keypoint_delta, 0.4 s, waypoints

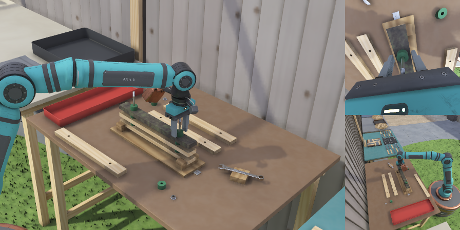R 54 911 1417, 0 100 0, -71 0 -70, 47. Camera 1052, 2 51 86, 100 -3 0

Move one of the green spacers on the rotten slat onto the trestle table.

R500501500482501482519501518
